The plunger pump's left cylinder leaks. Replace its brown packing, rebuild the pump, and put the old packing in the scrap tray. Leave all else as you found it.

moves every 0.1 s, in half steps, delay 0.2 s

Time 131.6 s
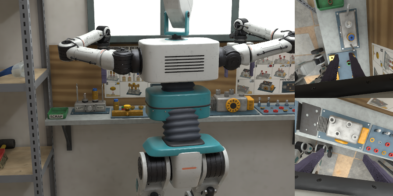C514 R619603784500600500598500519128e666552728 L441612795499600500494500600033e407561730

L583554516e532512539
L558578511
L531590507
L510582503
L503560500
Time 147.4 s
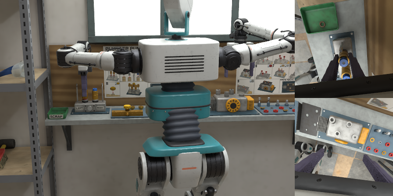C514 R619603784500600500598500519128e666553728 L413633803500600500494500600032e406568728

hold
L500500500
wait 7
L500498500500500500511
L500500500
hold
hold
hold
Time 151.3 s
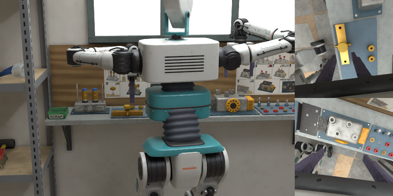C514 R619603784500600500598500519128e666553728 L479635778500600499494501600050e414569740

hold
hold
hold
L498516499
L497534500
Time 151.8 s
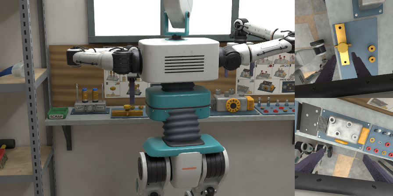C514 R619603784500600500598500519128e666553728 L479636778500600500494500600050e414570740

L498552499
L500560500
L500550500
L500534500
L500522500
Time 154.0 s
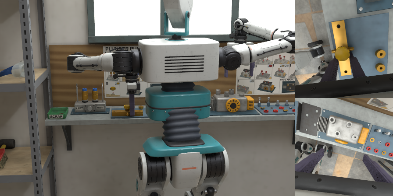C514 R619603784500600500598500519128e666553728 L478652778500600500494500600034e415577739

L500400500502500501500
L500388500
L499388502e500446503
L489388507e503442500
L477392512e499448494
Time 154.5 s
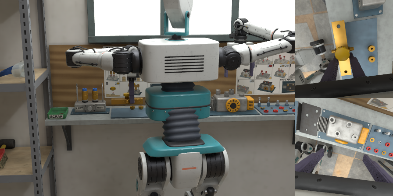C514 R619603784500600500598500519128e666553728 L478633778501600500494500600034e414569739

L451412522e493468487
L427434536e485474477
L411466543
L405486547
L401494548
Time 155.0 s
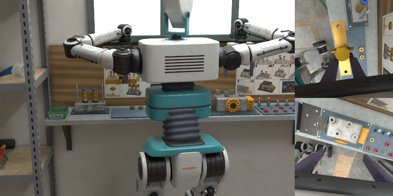C514 R619603784500600500598500519128e666553728 L471609782500600500494500600034e412558736

L400496547
L400496547
L402498547
L413500543
L431502534
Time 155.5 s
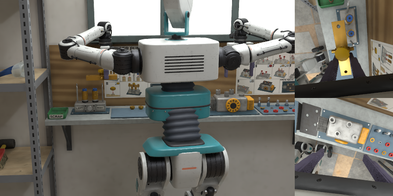C514 R619603784500600500598500519128e666553728 L444607794501600500494501600034e408559731

L460512521
L484522510
L496516505
hold
hold
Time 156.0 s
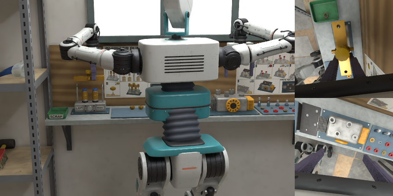C514 R619603784500600500598500519128e666553728 L426610803501600500494500600034e409561732

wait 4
L501494498
hold
L501494498500500503500
hold
L500496500
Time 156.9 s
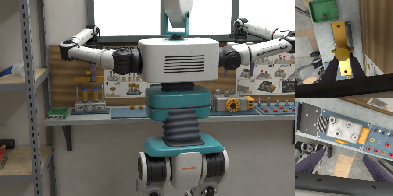C514 R619603784500600500598500519128e666553728 L426611803500600500494500600034e409561732

L500502500
L500510500
L498514499
L498514499
L500514500
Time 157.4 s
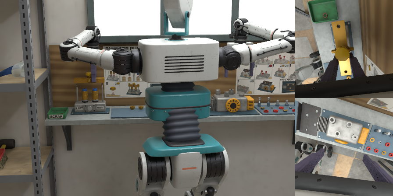C514 R619603784500600500598500519128e666553728 L426612803500600500494500600034e409562732

L501514498
L501518498
L498520499
L500510500
hold
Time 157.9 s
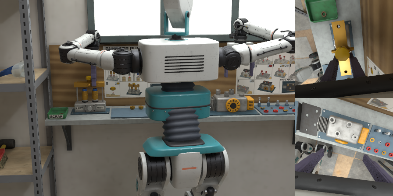C514 R619603784500600500598500519128e666553728 L426619803500600500494500600034e408564731

hold
hold
L500502500
L500506500
L500510497
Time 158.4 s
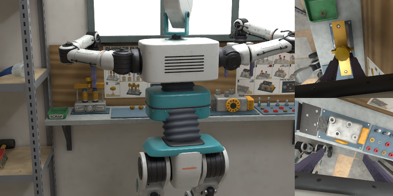C514 R619603784500600500598500519128e666553728 L426620803500600500494500600034e408565731

L500510497
L500510500
L500508500
hold
hold
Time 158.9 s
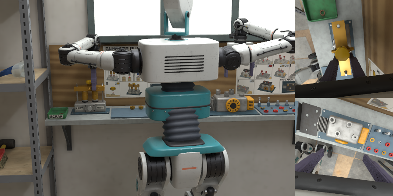C514 R619603784500600500598500519128e666553728 L426624803500600500494500600034e408566731

L500502500500500500516
hold
hold
hold
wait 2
L500498500
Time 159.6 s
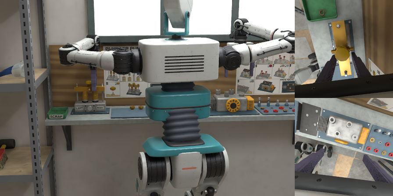C514 R619603784500600500598500519128e666553728 L426624803500600500494500600050e408566731

L500480500
L501458498
L504440501e505470504
L512436502500500500497
L537454502
L564478503500500500496
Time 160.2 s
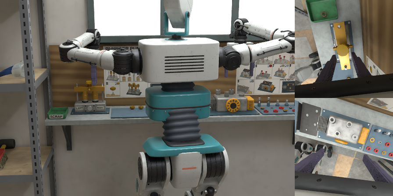C514 R619603784500600500598500519128e666553728 L427615803500600501494499600050e408563731

L584492504
L596496506
L603500507498500499497
L603500507498500499495
L603500507
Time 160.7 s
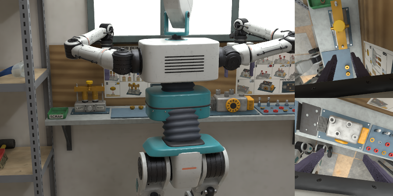C514 R619603784500600500598500519128e666553728 L447610805499600500494500600043e413560738

L603500507501500498497
L601504505
L599512506
L589534505
L576558505e540516527
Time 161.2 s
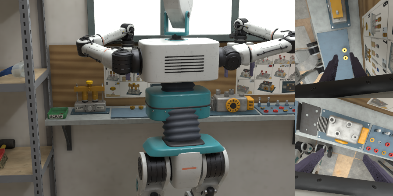C514 R619603784500600500598500519128e666553728 L475610806500600500494500600038e425559750

L550580502
L524592502
L510594500
L503586500
L500564500
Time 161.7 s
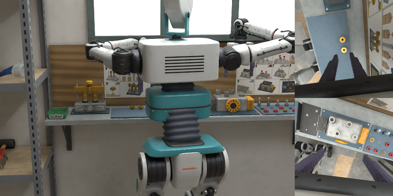C514 R619603784500600500598500519128e666553728 L489627807500600500494500600038e434565757

L498542499
L499520502
L500506500
hold
hold
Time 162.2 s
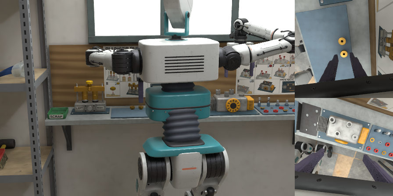C514 R619603784500600500598500519128e666553728 L490642807500600500494500600038e434573756

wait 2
L500518500
L502534501
L502538501
L500534500
L498526499
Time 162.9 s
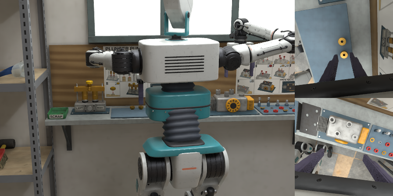C514 R619603784500600500598500519128e666553728 L490645807500600500494500600038e435575756

L500516500
L499508502
hold
L500500500
L500500500500500500462
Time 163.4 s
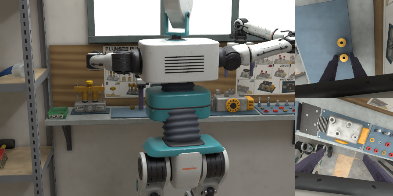C514 R619603784500600500598500519128e666553728 L490652807500600500494500600038e435578756

hold
hold
hold
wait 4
L500482500
L500462500
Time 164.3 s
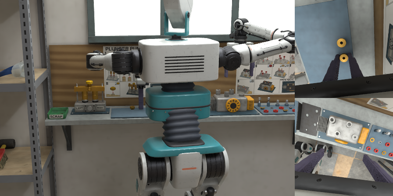C514 R619603784500600500598500519128e666553728 L490652807500600500494500600027e435578756

L502436501
L500418500
L500402500
L498398499
L491398498499496502500
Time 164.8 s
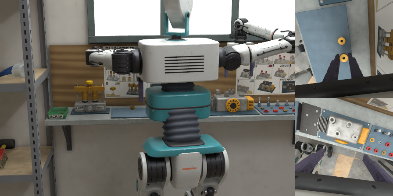C514 R619603784500600500598500519128e666553728 L490639808500600501494499600027e434572756

L478402498499492502500
L456416497500482500500
L430438497498472499500
L416464496498466499500
L410484494499464502500
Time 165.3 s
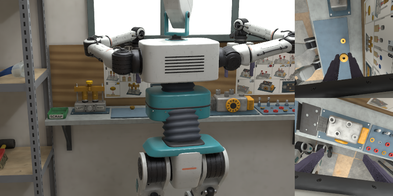C514 R619603784500600500598500519128e666553728 L485613807500600501487499599027e432559755

L410496494499464502500
L409500495500464500500
L409502495500464500500
L410500494499464502500
L413500493500464503500
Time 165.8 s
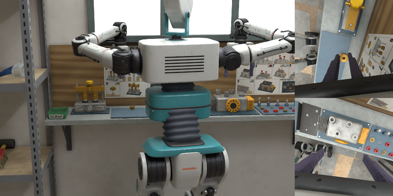C514 R619603784500600500598500519128e666553728 L460608805501600500455500589027e420558745

L419502495502468501500
L440510498500478500500
L467516499500488500500
L487512500500494503500
hold
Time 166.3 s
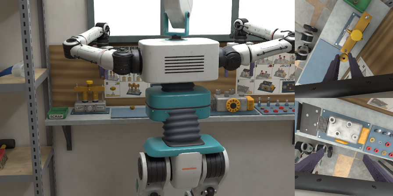C514 R619603784500600500598500519128e666553728 L439609804501600500431500572027e412560736

hold
hold
L500510500
L501520498
L501524498
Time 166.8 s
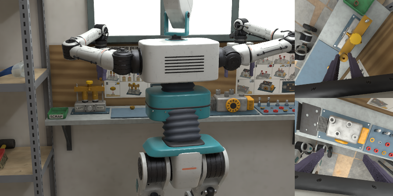C514 R619603784500600500598500519128e666553728 L437611804499600500429500570027e411560735

L500522500
L500518500e498500499
L500516500498508499504
L500508500498544499500
L500504500500584500500
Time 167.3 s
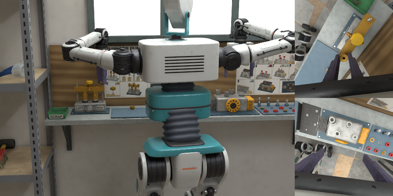C514 R619603784500600500598500519128e666553728 L437616804499600500429499570027e410562735

L501504498500602500500
L501504498500606500500
L501504498500608500500
L500504500500608500500
L500504500500606500500
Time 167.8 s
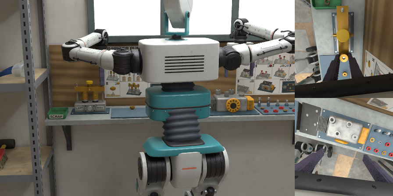C514 R619603784500600500598500519128e666553728 L437617804500600500482500598027e410563735

L500504500500606500500
L501504498500608500500e500494500
L501504498500608500500
L501504498500606500500
L500504500500602500510
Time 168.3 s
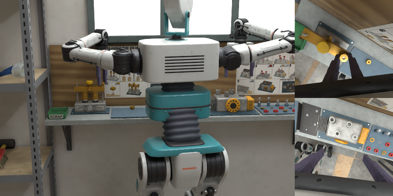C514 R619603784500600500598500519128e666553728 L437617804500600500573500568027e410563735

L500504500500578500507
L500504500500542500500
L501504498500480500500
L500504500500424500500
L500500500500398500500
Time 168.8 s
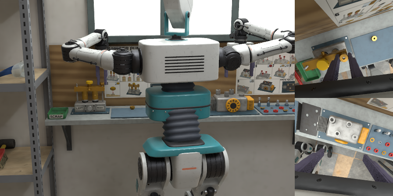C514 R619603784500600500598500519128e666553728 L437617804500600500599500489031e410563735

L500498500500392500500
L502500501500390500500
L502500501498392499500e502494501
L500500500498392499500
L500498500500392500500
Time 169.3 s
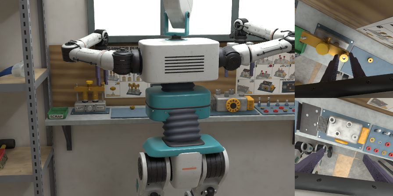C514 R619603784500600500598500519128e666553728 L437618804500600500572500570034e410563735

L500500500500392500500
L500500500500392500500
L500500500500392500500
L500500500500396500488
L500500500500420500500
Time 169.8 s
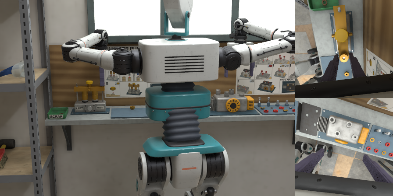C514 R619603784500600500598500519128e666553728 L437617804500600500478500598034e410563735

L500500500500458500500
L501500498500522500500
L501500498500578500500e498494496
L501500498500604500495
L500500500500610500500
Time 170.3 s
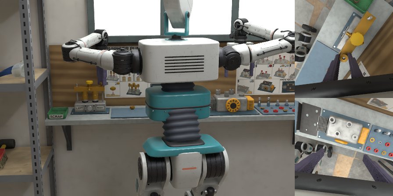C514 R619603784500600500598500519128e666553728 L437617804500600500435500576026e410563735

L500500500500610500500
L500500500500608500500
L500500500500608500500
L500500500500608500500
L500500500500610500500
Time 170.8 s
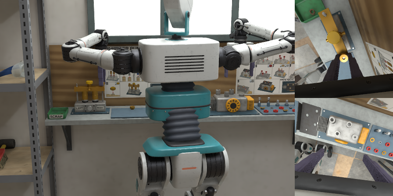C514 R619603784500600500598500519128e666553728 L437618804500600500529500596026e410563735

L500500500500610500500
L500500500500608500500
L500500500500602500510e500498500
L500500500500578500508
L500500500500550500500
